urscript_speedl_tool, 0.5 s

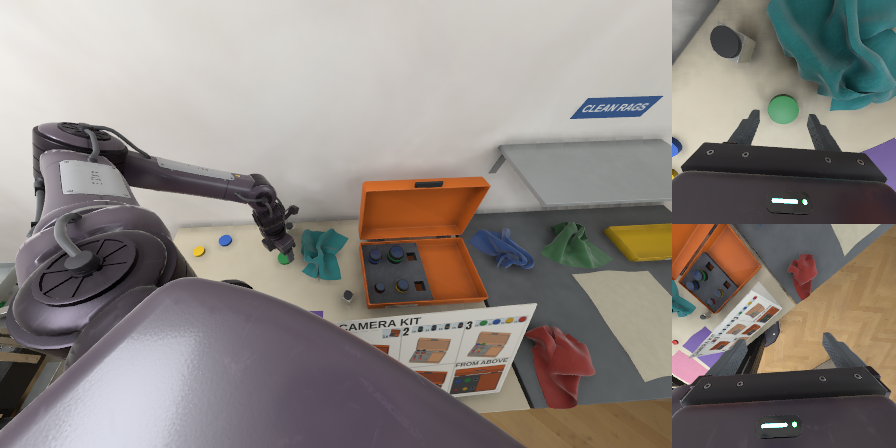R 463 196 25, 0 100 0, 85 0 -52, 110. L -182 685 371, 0 100 0, 75 0 -66, 69. Base. Head 32 54. Camera 733, 0 81 58, 100 0 0

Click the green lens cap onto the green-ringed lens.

speedl(in_tool([0.000, 0.000, 0.000, 0.00, 0.00, 0.00]), a=5) # right
rq_move(0) # right
speedl(in_tool([0.000, -0.002, 0.061, 0.00, 0.00, 0.00]), a=5) # left
rq_move(95) # left
set_base([0.000, 0.000, 0.000])
set_head([0.00, 0.00])
